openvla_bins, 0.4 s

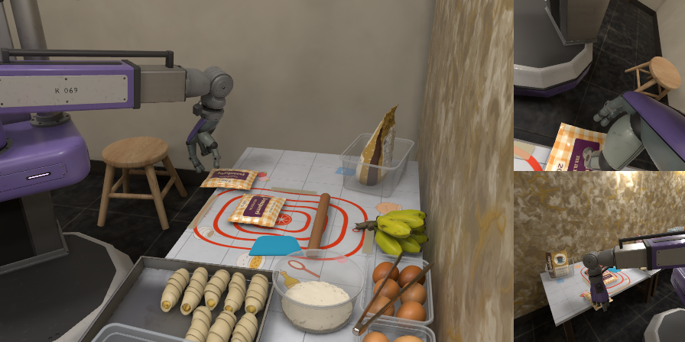R -134 -14 1297, 31 94 13, -77 17 61, 45, tips 15 17 122, 24 77 123, 6 78 123, -9 31 78, -18 32 70. Camera 589, -3 -90 -44

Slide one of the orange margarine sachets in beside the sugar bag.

140 144 128 99 149 89 128 128 127 129 128 129 128 128 128 128 128 129 127 128 128 128
